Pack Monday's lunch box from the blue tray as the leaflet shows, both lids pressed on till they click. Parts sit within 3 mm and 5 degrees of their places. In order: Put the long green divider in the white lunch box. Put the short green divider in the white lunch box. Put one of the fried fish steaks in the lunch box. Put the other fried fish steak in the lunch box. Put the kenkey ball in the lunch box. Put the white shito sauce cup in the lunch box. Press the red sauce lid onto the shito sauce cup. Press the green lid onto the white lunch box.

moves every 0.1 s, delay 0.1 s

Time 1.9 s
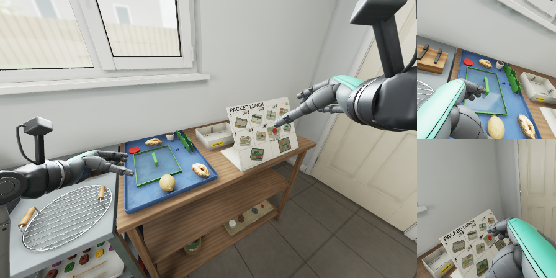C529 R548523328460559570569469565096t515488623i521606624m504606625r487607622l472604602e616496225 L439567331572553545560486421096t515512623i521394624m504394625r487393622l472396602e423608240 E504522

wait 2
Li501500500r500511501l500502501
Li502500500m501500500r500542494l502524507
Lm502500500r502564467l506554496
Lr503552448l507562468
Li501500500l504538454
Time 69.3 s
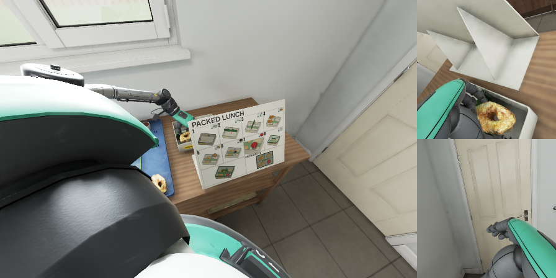C548 R607518295510559580595469511096t515488623i521606624m504606625r487607622l472604602e599490172 L473634374500600500405500530039t515492624i515421625m506455564r490457557l478459552e414540325 E540548

L500518500
L500514500
L500511500
L500508500
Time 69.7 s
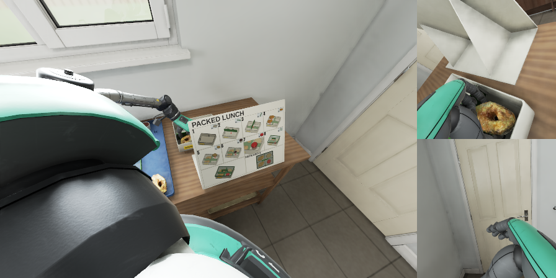C548 R607518295510559580595469511096t515488623i521606624m504606625r487607622l472604602e599490172 L473640374500600500405500531039t515492624i515421625m506455564r490457557l478459552e416543326 E540548

L500506500
hold
L500501500
hold
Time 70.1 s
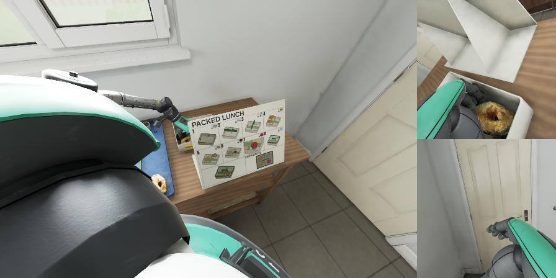C548 R607518295510559580595469511096t515488623i521606624m504606625r487607622l472604602e599490172 L473643374500600500405500530039t515492624i515421625m506455564r490457557l478459552e418545327 E540548

hold
L500498499
L500497499
hold
L500500499500501500500
L500501499
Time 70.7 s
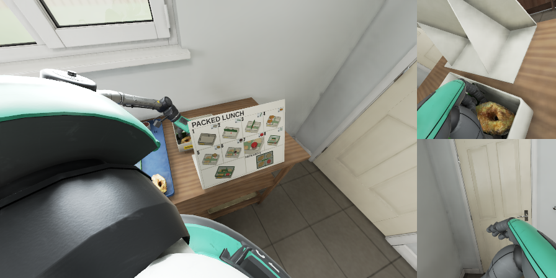C548 R607518295510559580595469511096t515488623i521606624m504606625r487607622l472604602e599490172 L473642374500600500405500531039t515492624i515421625m506455564r490457557l478459552e417544327 E540548

L500502499
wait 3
Lt500496500i501503500
Lt501500500i500501500
Lt500501500i500499500
Lt500502500i500498500
Lt500502500i500498500
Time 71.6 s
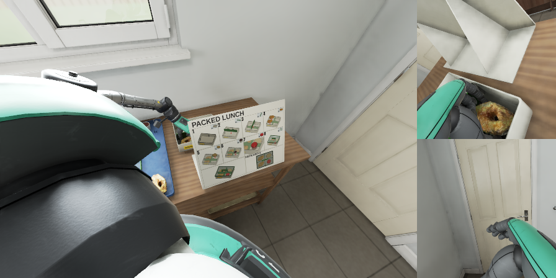C548 R607518295510559580595469511096t515488623i521606624m504606625r487607622l472604602e599490172 L473643373500600500405500531042t515494624i515419625m506455564r490457557l478459552e417545327 E540548

Lt500503500i500497500
hold
Lt499500500i500496500m500501504r500502503l500501503
L500495500t500497500m500500506r500501503
L500486500t500497500m500500506r500503504
L500476500m500500506r500501506l501502503
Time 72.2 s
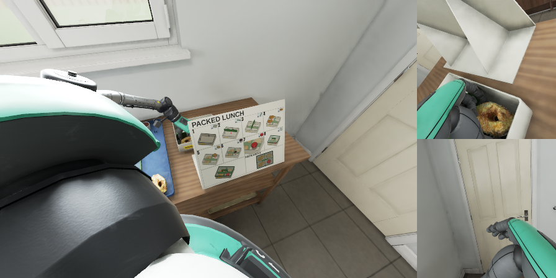C548 R607518295510559580595469511096t515488623i521606624m504606625r487607622l472604602e599490172 L473641373500600500405500531044t515494624i515414625m506456568r490459560l478460554e417544327 E540548

L500470499m500501505l501502503
L500468497500502500500l501501503
L498469494500505500500r500500502
L494474488500509501500l500500501
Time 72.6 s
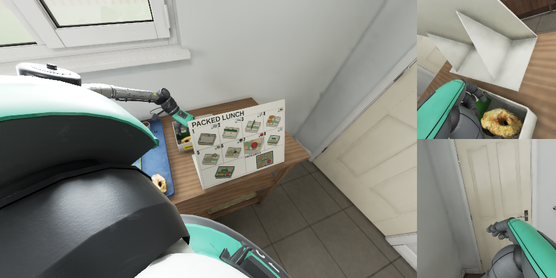C548 R607518295510559580595469511096t515488623i521606624m504606625r487607622l472604602e599490172 L473630373500600501406500533043t515493624i515414625m506457574r490460565l479462558e413540324 E540548

L491481480501514501500l500500501
L489488475501518501500
L488492473501520500500l501499501
L488494473501520500500
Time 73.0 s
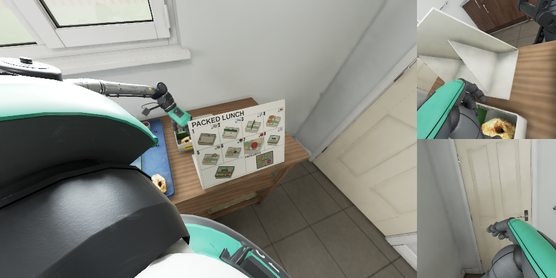C548 R607518295510559580595469511096t515488623i521606624m504606625r487607622l472604602e599490172 L470623365499600502414498551043t515493624i515414625m506457574r490460566l478462559e408536320 E540548

L488496474501520501500
L489497474500520501500
Re500500499 L489498474500520501500e493498492
L488499474500519501500
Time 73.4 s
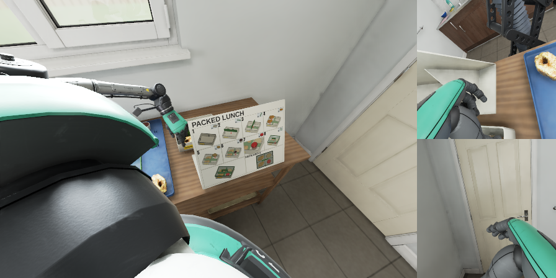C548 R607518295510559580595469511096t515488623i521606624m504606625r487607622l472604602e599490172 L465621354500600504432497573043t515493624i515414625m506457574r490460566l479461559e405533317 E540548

L488499474500519501500
L487500473500519501500
L488500473500520501500
L488501474500520501500
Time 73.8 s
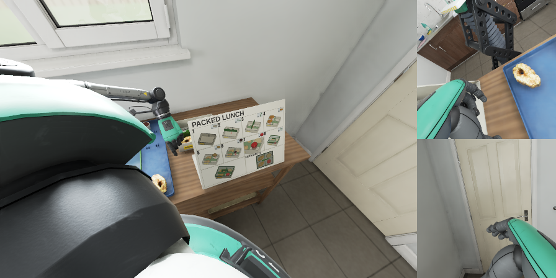C548 R607518295510559580595469511096t515488623i521606624m504606625r487607622l472604602e599490172 L460621344500600505454495589043t515493624i515414625m506457574r490460566l479461559e402532313 E540548

L489501474499520501500
L489501474499519501500
L489501474499519501500
L488502474498520501500
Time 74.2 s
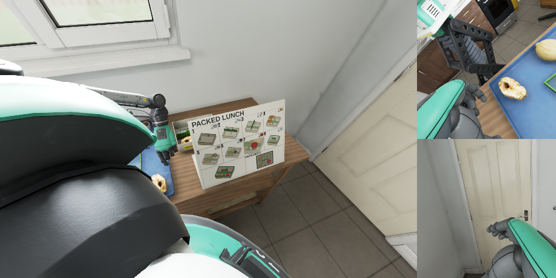C548 R607518295510559580595469511096t515488623i521606624m504606625r487607622l472604602e599490172 L455621333500600505480495598043t515493624i515414625m506457574r490460566l479461559e400530310 E540548

L488503474498520502500
L488505474498520502500
L488506474499519501500
L489508476498518500500e497500496
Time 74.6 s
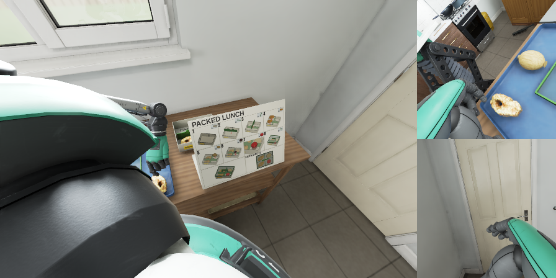C548 R607518295510559580595469511096t515488623i521606624m504606625r487607622l472604602e599490172 L451623323500600503508497600043t515493624i515414625m506457574r490460566l479461559e399528309 E540548

L490508479498515500500
L493508484499512501500
L495506489499508501500
L497504494499505500500
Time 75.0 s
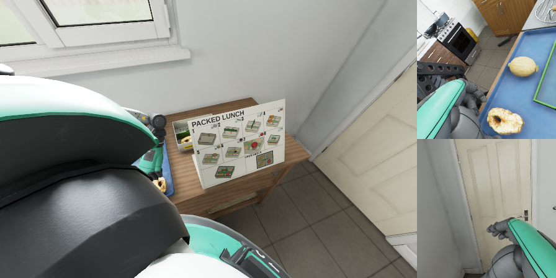C548 R607518295510559580595469511096t515488623i521606624m504606625r487607622l472604602e599490172 L447626315500600501528499596043t515493624i515414625m506457574r490460566l479461559e398528308 E540548

L498501497500503500500
hold
L500500499
hold
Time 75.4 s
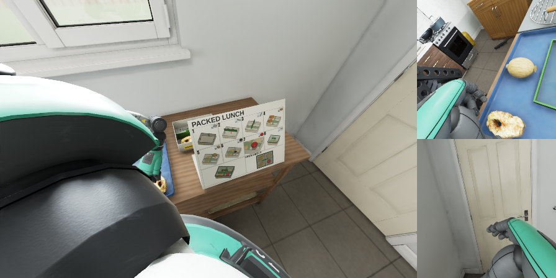C548 R607518295510559580595469511096t515488623i521606624m504606625r487607622l472604602e599490172 L446626314500600501531499595043t515493624i515414625m506457574r490460566l479461559e398528308 E540548

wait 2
L502508501499500500500t500504500i500495500
L503515501
L503520501
L502521501
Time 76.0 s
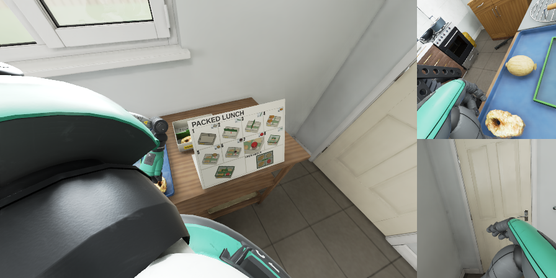C548 R607518295510559580595469511096t515488623i521606624m504606625r487607622l472604602e599490172 L447629314500600500531500595048t515496624i515410625m506457574r490460566l479461559e400529310 E540548

L501521500
L500519500
L499516500
L499512500
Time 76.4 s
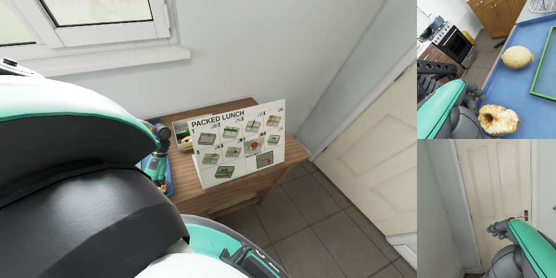C548 R607518295510559580595469511096t515488623i521606624m504606625r487607622l472604602e599490172 L447638314500600500531500595049t515497624i515409625m506457574r490460566l479461559e403533314 E540548

L500508500
L500504500
hold
L500500500
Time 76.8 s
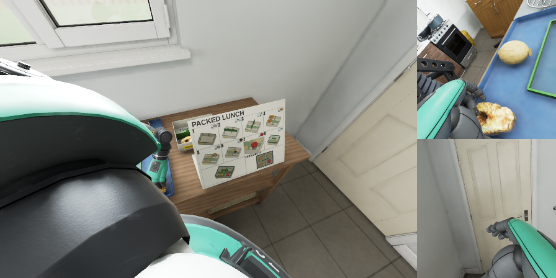C548 R607518295510559580595469511096t515488623i521606624m504606625r487607622l472604602e599490172 L447642314500600500531500595049t515497624i515409625m506457574r490460566l479461559e404535316 E540548

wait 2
Lt500495500i500506500
hold
Lt500495500i500506500
Lt500496500i500506500
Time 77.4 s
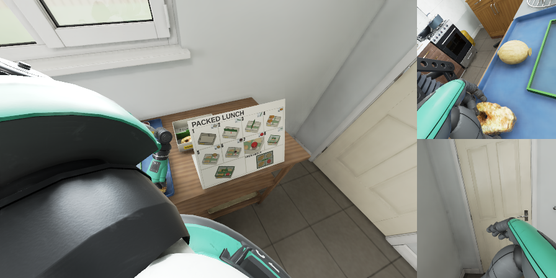C548 R607518295510559580595469511096t515488623i521606624m504606625r487607622l472604602e599490172 L447642314500600500531500595042t515493624i515415625m506457574r490460566l479461559e404535316 E540548

Lt500496500i500506500
Lt500496500i500501500
Lt500497500i500503500
Lt501493500i501507500m500500498r500500498l500500498
Li501509500m500500497r500500497
Lt501492500i501509500m500500497l501500497
L500495500m500500497r500500497
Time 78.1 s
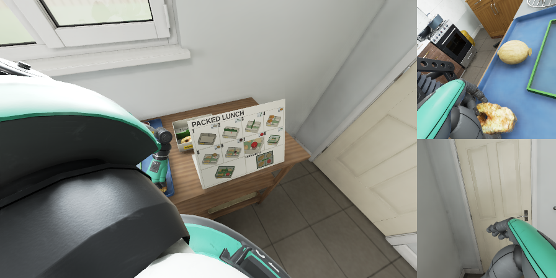C548 R607518295510559580595469511096t515488623i521606624m504606625r487607622l472604602e599490172 L447642314500600500531500595038t515491624i515418625m506457572r490460564l479461558e404535316 E540548

L500486500t500491499m500500497r500500497l501499498
L500477500m500500497l500500498
L500471499m500500497r500500497l500500498
L500468504500501501500
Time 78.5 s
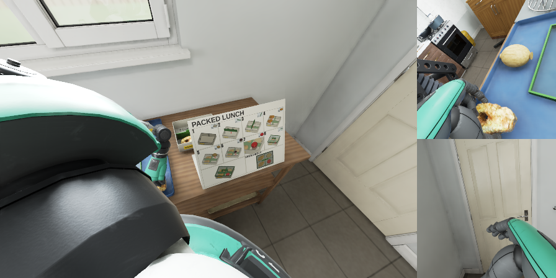C548 R607518295510559580595469511096t515488623i521606624m504606625r487607622l472604602e599490172 L447638314500600500531500595037t515490624i515419626m506457569r490460562l479460555e402532314 E540548

L500468512499504501500i500508499m500500497r500499497l500499498
L499472524499509500500
L498479537500515500500
L499487546500518500500m500499499r500499499l500499499
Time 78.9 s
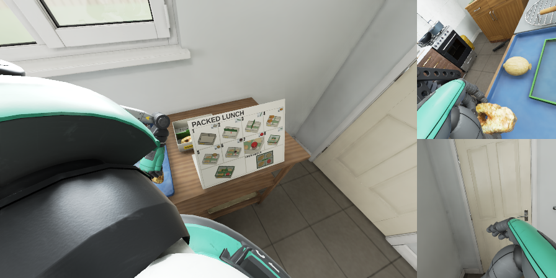C548 R607518295510559580595469511096t515488623i521606624m504606625r487607622l472604602e599490172 L447625319500600500537500593037t515490624i515419625m506457565r490460558l479460553e400529310 E540548

L501494547500519500500
L502498545500520500500
L504500542500520501500t500492500m500499499r499499499
L506500540500520501500
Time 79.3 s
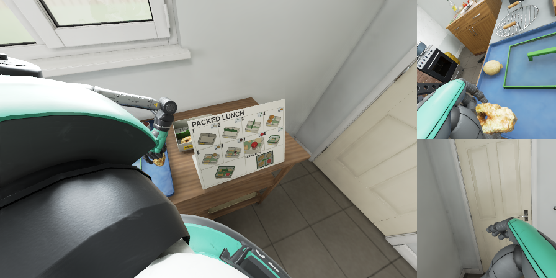C548 R607518295510559580595469511096t515488623i521606624m504606625r487607622l472604602e599490172 L447621336500600499559500581037t515490624i515419625m506456564r490459557l478459552e404533316 E540548

L508500539501520500500
L509500537501520500500
L510501535501520500500
L511501534500520501500e518506515
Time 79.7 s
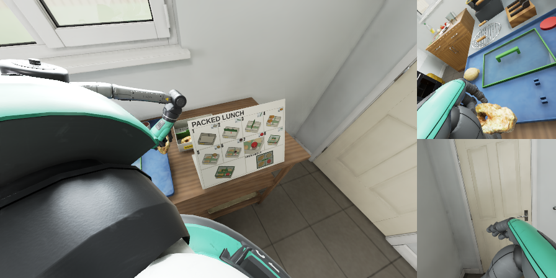C548 R607518295510559580595469511096t515488623i521606624m504606625r487607622l472604602e599490172 L450621352500600499579501562038t515490624i515419625m506455563r490458557l478459552e411538323 E540548

L512500533500520500500e519506514
L513499533501520500500e517505512
L513501530501520500500
L513501530501520500500
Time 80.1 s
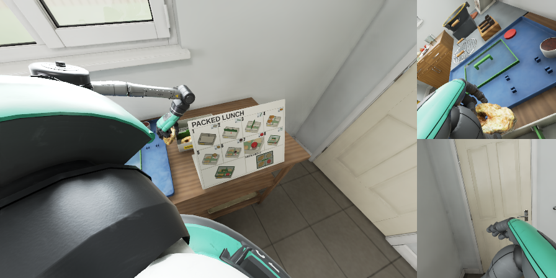C548 R607518295510559580595469511096t515488623i521606624m504606625r487607622l472604602e599490172 L454621366499600499593501538038t515490624i515419625m506455563r490458557l478459552e418541328 E540548

L513500530501520500500
L514500530501520500500
L514501529501520500500
L514501528501520500500
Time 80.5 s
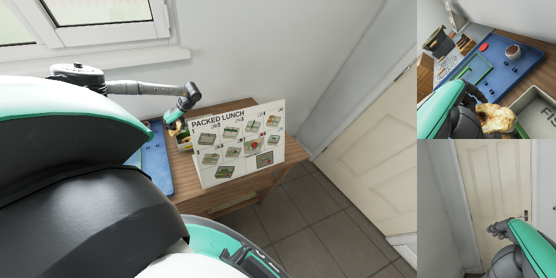C548 R607518295510559580595469511096t515488623i521606624m504606625r487607622l472604602e599490172 L460621378499600499599501511038t515490624i515419625m506455563r490458557l478459552e424543332 E540548

L513501528501520500500
L512503526500518500500
L510505523500516500500t499492500r500499500
L508505518501512499500
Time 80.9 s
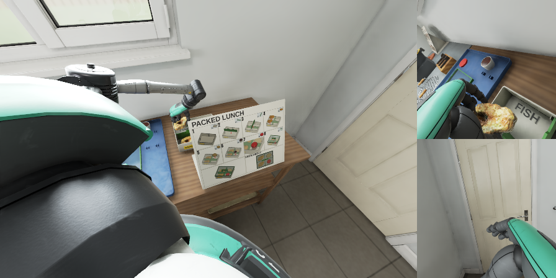C548 R607518295510559580595469511096t515488623i521606624m504606625r487607622l472604602e599490172 L465622389499600499599501485038t515490624i515419625m506455563r490458557l478459552e430544334 E540548

L506503512501509499500
L503502507501505500500
L501501504501503500500
hold
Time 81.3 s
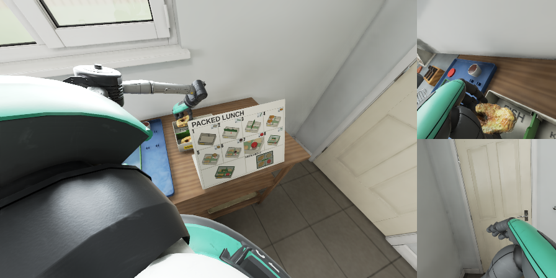C548 R607518295510559580595469511096t515488623i521606624m504606625r487607622l472604602e599490172 L467623395499600499596501472038t514490625i515419625m506455563r490457557l478459552e432545335 E540548

L500500500
hold
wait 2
L498504500500501500500
L496509501500502500500
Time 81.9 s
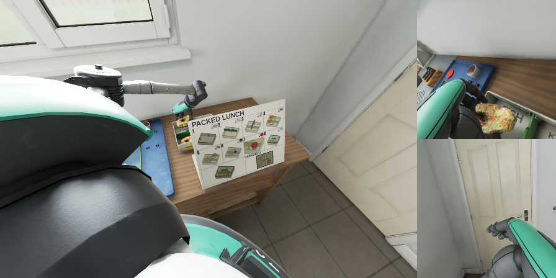C548 R607518295510559580595469511096t515488623i521606624m504606625r487607622l472604602e599490172 L468624395499600500596501471038t514490625i515419625m506455563r490457557l478459552e432545335 E540548

L496515501
L498518500
L500521500
L499521500
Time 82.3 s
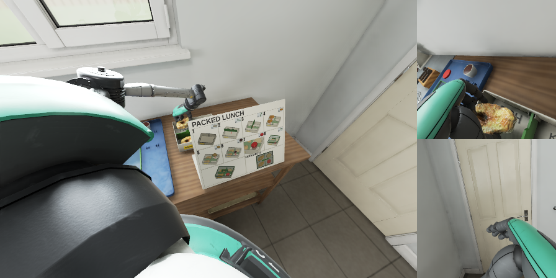C548 R607518295510559580595469511096t515488623i521606624m504606625r487607622l472604602e599490172 L466629395499600500595501469038t514490625i515419625m506455563r490457557l478459552e433546335 E540548

L500520500
L500519499
L500515500
L500512500
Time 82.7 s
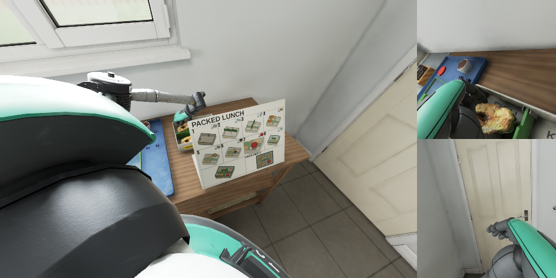C548 R607518295510559580595469511096t515488623i521606624m504606625r487607622l472604602e599490172 L466638395499600500595501469038t514490625i515419625m506455563r490457557l478459552e436550335 E540548

L500508500
L500506500
L500503500
hold
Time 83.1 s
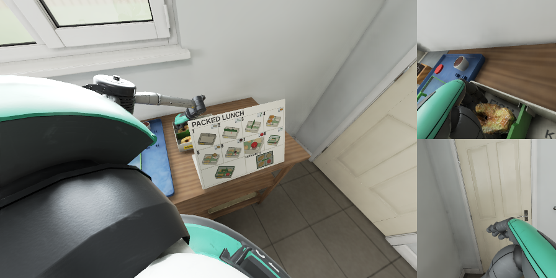C548 R607518295510559580595469511096t515488623i521606624m504606625r487607622l472604602e599490172 L466641395499600500595501469038t514490625i515419625m506455563r490457557l478459552e437551336 E540548

hold
Lt501494500i501506500
Lt500498500i500502500
L500500500t500501500i500499500
Lt500501500i500499500
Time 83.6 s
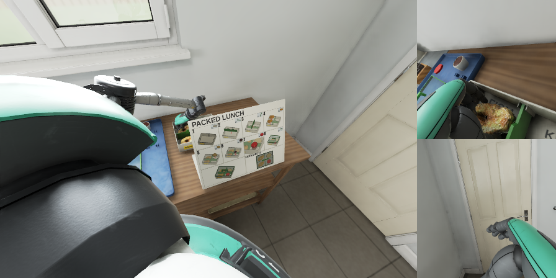C548 R607518295510559580595469511096t515488623i521606624m504606625r487607622l472604602e599490172 L466642395499600500595501469039t514491625i515418625m506455563r490457557l478459552e437552336 E540548

Lt500502500i500498500
Lt500502500i500498500
Lt500503500i500498500
Lt500502500i500497500m500500502r500501501l500501501
L500499500t501500500m500501505r500502503l501502503
L500491500m500500506r500502504l501502503
L500481500m500500506r500501506l501501506
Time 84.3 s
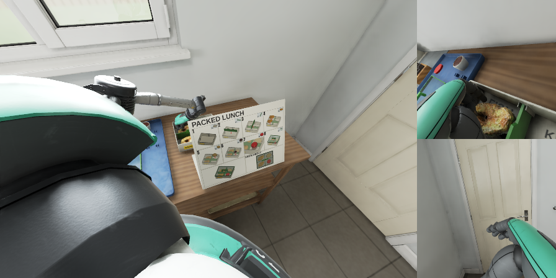C548 R607518295510559580595469511096t515488623i521606624m504606625r487607622l472604602e599490172 L466642395499600500595501469044t515494625i515414625m506456567r490459559l478460554e437552336 E540548

L500472500m500500505
L499469499m500501504r500500504
L496468495500498500500m500501503
L492469490500495500500r500500502l500500501
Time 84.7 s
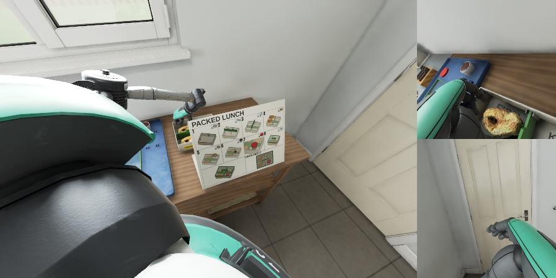C548 R607518295510559580595469511096t515488623i521606624m504606625r487607622l472604602e599490172 L466631395499600500595501469043t515493625i515413625m506456573r490460565l479461559e433548335 E540548

L484474481502489500500
L477480472503484500500
L473489466504481500500
L473495465503480500500
